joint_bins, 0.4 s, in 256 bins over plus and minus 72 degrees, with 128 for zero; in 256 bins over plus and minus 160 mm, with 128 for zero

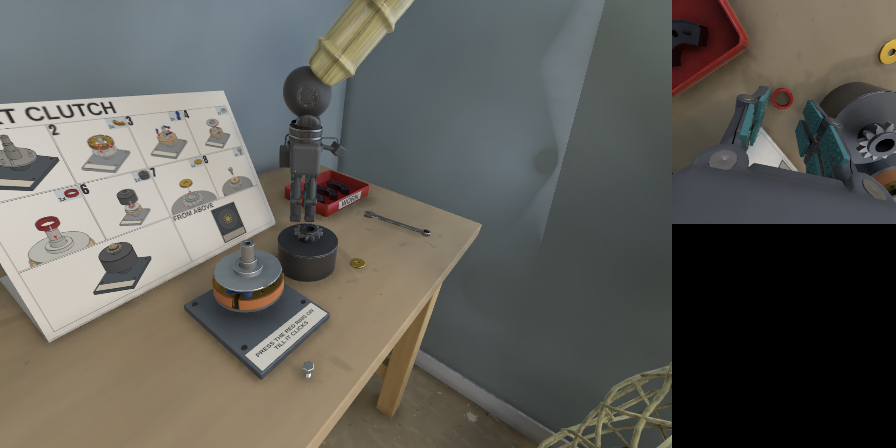R joints 134 29 -6 94 -24 -37 -3, 737 -523 61, 0 0 -100, 6 100 0, 46. Torso joints 669. Camera 804 76 375, -20 -84 -50, -98 18 10

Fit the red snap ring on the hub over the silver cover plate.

126 129 128 128 128 129 128 105 128
